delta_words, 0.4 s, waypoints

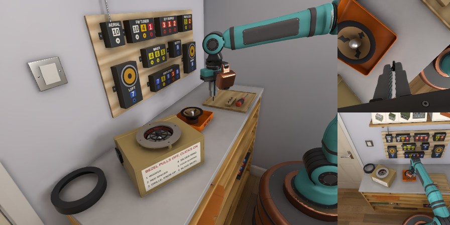R 177 328 785, 0 100 1, 95 0 30, 7. Camera 1301, -5 46 89, 99 10 0

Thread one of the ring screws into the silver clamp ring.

R left 76 up 27 near 97 tipnear 1 ccw 24 close 7
